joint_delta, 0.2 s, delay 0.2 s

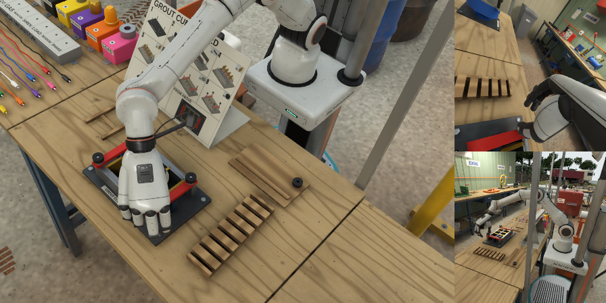R joints -2 40 75 25 56 -90, 765 137 100, -2 -1 -100, 59 81 -2, 42, tips 26 30 178, 34 93 178, 9 94 177, -14 57 93, -30 55 85. Torso joints 493. Base. Camera 1090 584 1011, -50 -40 -77, -69 72 7

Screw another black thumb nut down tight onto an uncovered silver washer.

R515548418475540498487t493513498r500500500l501500500 B500500500
